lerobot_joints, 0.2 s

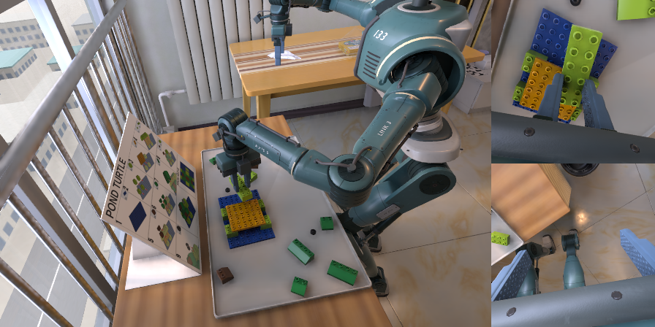R joints 96 52 -79 110 -81 103 -120, 420 -220 255, 0 0 -100, 0 -100 0, 110. L joints 55 57 -54 96 73 -97 -21, 468 340 96, 0 0 -100, -80 -60 0, 25. Torso joints 343. Base. Camera 286 943 700, 20 -74 -64, -98 -19 -8
{"right_j1.pos": 95.9, "right_j2.pos": 52.0, "right_j3.pos": -79.4, "right_j4.pos": 110.2, "right_j5.pos": -81.1, "right_j6.pos": 102.9, "right_j7.pos": -120.4, "right_grip.pos": 100, "left_j1.pos": 55.1, "left_j2.pos": 57.4, "left_j3.pos": -54.2, "left_j4.pos": 96.0, "left_j5.pos": 72.7, "left_j6.pos": -97.1, "left_j7.pos": -21.0, "left_grip.pos": 22, "t1.pos": 342.6, "forward.pos": 0.0, "left.pos": 0.0, "turn_left.pos": 0.0}

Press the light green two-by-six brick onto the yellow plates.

{"right_j1.pos": 95.9, "right_j2.pos": 52.0, "right_j3.pos": -79.4, "right_j4.pos": 110.2, "right_j5.pos": -81.2, "right_j6.pos": 103.0, "right_j7.pos": -120.5, "right_grip.pos": 100, "left_j1.pos": 53.4, "left_j2.pos": 61.2, "left_j3.pos": -54.3, "left_j4.pos": 95.1, "left_j5.pos": 73.2, "left_j6.pos": -94.2, "left_j7.pos": -33.9, "left_grip.pos": 0, "t1.pos": 342.6, "forward.pos": -0.1, "left.pos": 0.0, "turn_left.pos": 0.0}
